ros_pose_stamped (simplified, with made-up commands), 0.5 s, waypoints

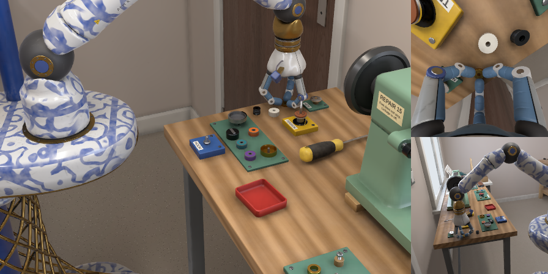R 592 95 3, 1 0 -100, -55 84 0, 15, tips 0 -17 133, 13 7 133, -13 8 133. Base. Camera 306 -1210 738, 6 85 -53, 100 -8 -3
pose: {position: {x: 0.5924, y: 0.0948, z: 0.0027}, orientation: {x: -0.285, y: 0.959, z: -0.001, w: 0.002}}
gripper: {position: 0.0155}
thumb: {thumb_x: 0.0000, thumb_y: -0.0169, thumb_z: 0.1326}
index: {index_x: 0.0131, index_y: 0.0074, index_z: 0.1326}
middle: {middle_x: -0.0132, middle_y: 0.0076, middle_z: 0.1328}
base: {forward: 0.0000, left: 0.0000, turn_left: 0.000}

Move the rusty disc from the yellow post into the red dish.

pose: {position: {x: 0.5926, y: 0.0944, z: 0.0242}, orientation: {x: -0.285, y: 0.959, z: -0.001, w: 0.002}}
gripper: {position: 0.0369}
thumb: {thumb_x: 0.0000, thumb_y: -0.0267, thumb_z: 0.1326}
index: {index_x: 0.0229, index_y: 0.0131, index_z: 0.1325}
middle: {middle_x: -0.0231, middle_y: 0.0131, middle_z: 0.1328}
base: {forward: 0.0000, left: 0.0001, turn_left: 0.000}
